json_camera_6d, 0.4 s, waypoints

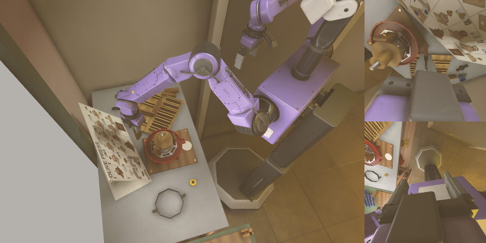R 263 -259 926, -2 52 86, 70 -60 38, 94. L -208 33 1021, 0 53 85, -86 -43 26, 8. Base. Camera 1085, 2 -52 -86
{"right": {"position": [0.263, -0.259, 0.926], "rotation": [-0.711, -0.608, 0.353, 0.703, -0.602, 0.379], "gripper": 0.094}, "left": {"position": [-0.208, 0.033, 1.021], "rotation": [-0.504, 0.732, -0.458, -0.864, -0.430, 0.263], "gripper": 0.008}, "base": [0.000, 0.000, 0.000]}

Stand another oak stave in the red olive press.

{"right": {"position": [0.263, -0.259, 0.925], "rotation": [-0.711, -0.609, 0.352, 0.703, -0.602, 0.379], "gripper": 0.094}, "left": {"position": [-0.176, 0.060, 0.993], "rotation": [-0.025, 0.854, -0.519, -1.000, -0.027, 0.003], "gripper": 0.000}, "base": [0.000, 0.000, 0.000]}
